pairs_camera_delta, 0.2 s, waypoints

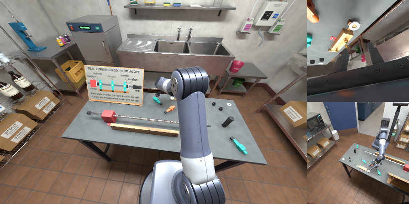R 157 -82 845, 49 17 86, -68 -55 49, 47. Base. Head 8 48. Camera 1525, 0 -67 -74

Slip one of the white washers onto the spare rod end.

position x=+1 y=+1 z=+15 rotation rx=+2.4 ry=+4.7 rz=+1.4 | base forward=+0 left=+0 turn_left=+0.0
